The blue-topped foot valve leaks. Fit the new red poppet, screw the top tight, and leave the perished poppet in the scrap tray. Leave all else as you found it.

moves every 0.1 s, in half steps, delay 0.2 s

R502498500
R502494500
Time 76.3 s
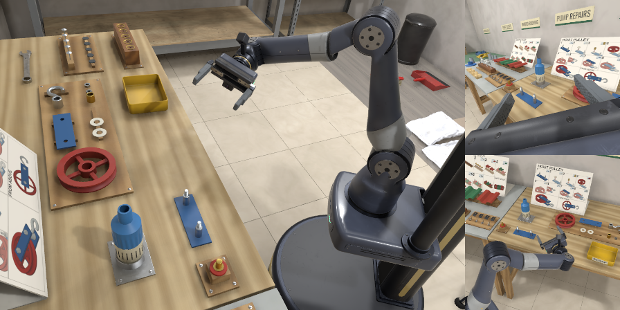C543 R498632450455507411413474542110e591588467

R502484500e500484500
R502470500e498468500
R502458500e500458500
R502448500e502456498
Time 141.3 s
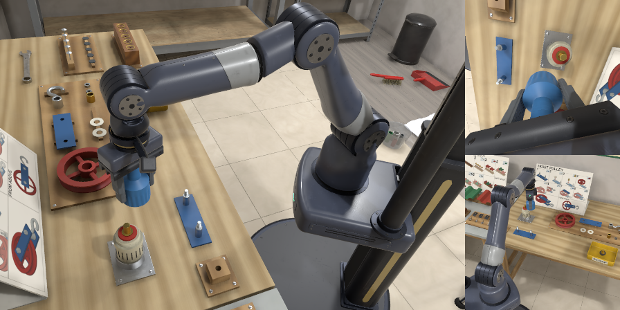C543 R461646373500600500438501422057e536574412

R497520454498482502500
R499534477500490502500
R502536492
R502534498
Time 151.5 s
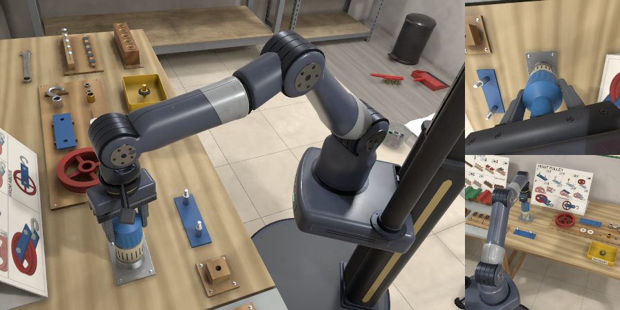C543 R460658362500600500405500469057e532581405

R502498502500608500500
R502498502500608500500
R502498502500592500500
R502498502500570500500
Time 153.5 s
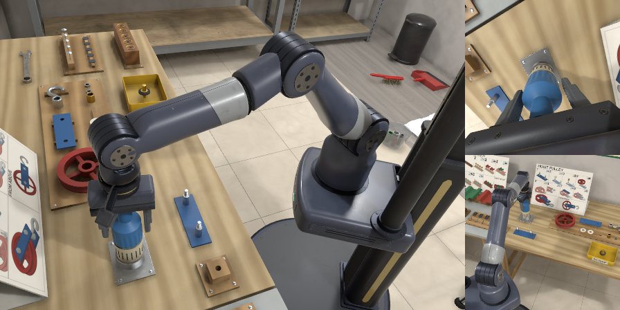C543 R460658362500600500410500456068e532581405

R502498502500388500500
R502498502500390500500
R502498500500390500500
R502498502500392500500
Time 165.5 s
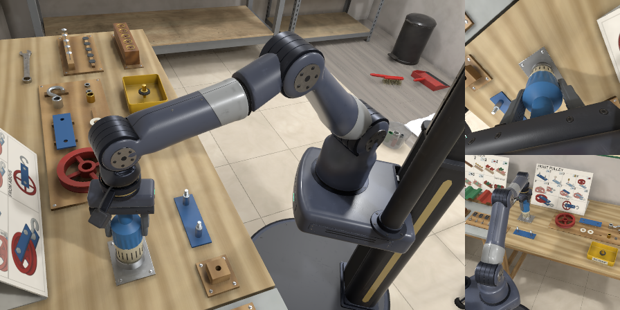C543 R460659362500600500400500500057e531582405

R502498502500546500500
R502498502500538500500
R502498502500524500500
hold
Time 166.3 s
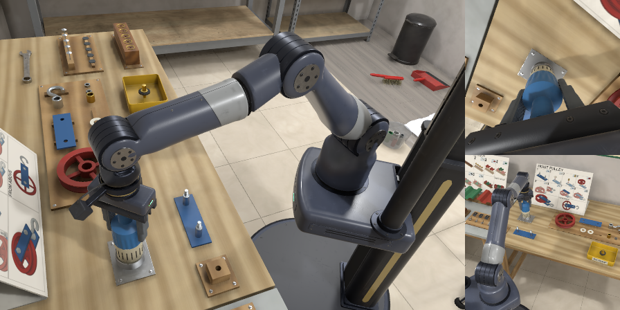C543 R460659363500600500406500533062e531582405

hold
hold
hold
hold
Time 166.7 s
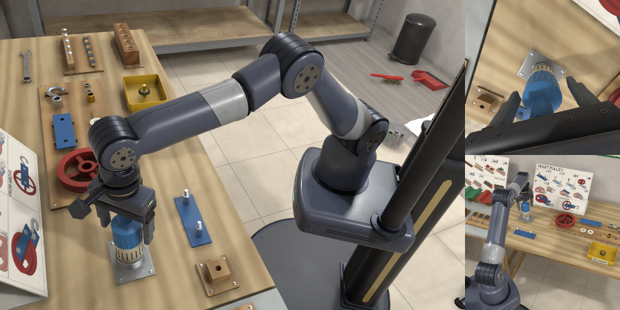C543 R460659362500600500406500535085e531582405

hold
R502476502500500500525
R502452502
R502428502498500502500
R506414501496502501500
R515416505489504506500
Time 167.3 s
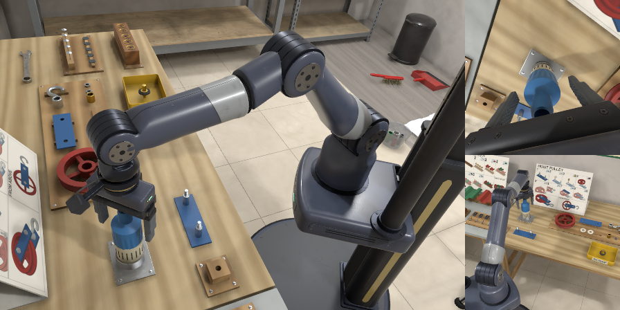C543 R460651363500600500406500535105e532580406

R524436511480508510500
R530458514471510512500
R532478515469510512500
R534486515469512514500
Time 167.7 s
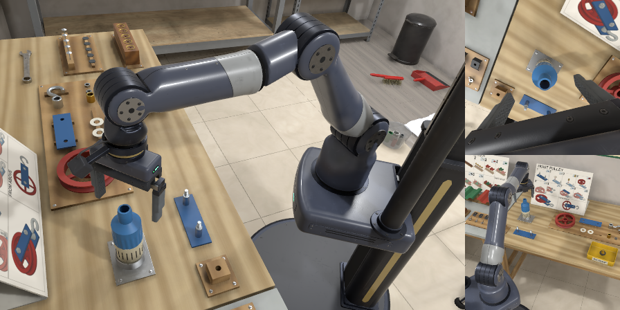C543 R463637364494599489408499540110e542569413

R534486515469512514500
R531484517470512516500
R531486517470510516500
R529486516472510515500
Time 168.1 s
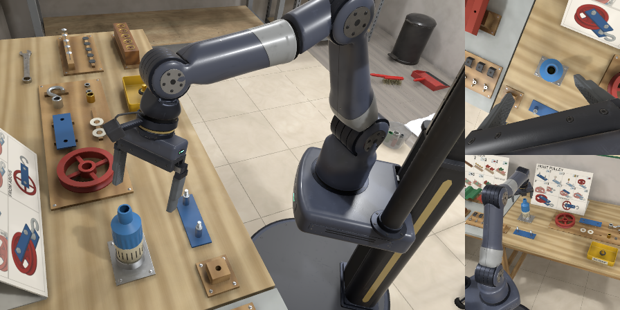C543 R470634367482593467412500548110e556558423

R526486514477510514500
R520490510483508511500
R514492509488504508500
hold
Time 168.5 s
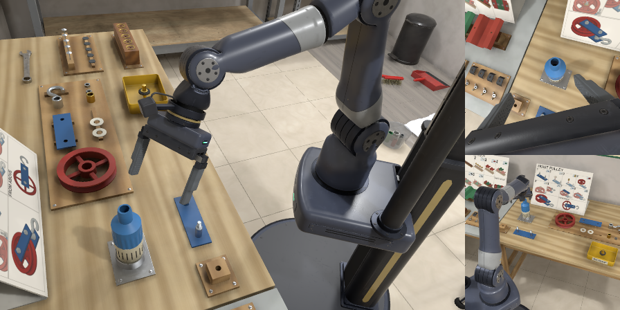C543 R476631369469582452416500554110e567553430

hold
R502500500500500500500
hold
R502498502
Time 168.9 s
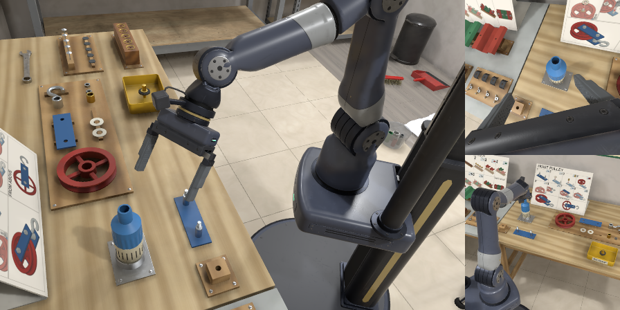C543 R477631370466580450417500555110e569552431

hold
hold
hold
hold
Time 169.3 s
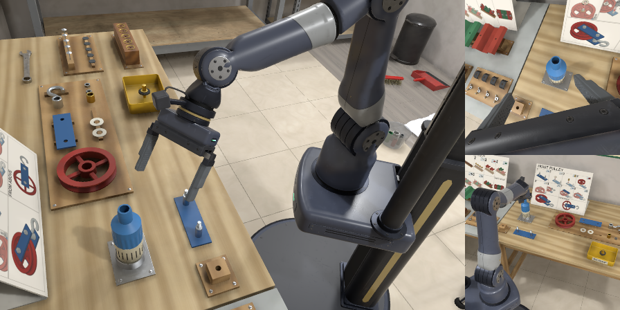C543 R477631370466580450417500555110e569552431

hold
hold
hold
hold
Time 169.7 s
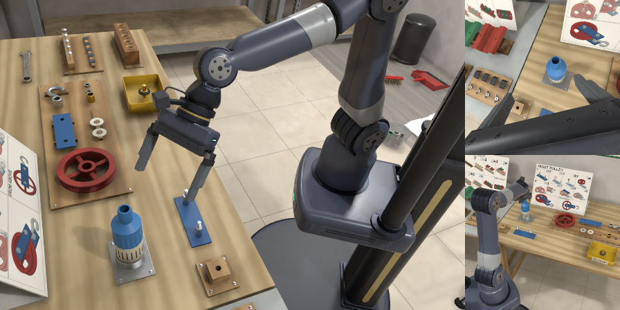C543 R477631370466580450417500555110e569552431

done
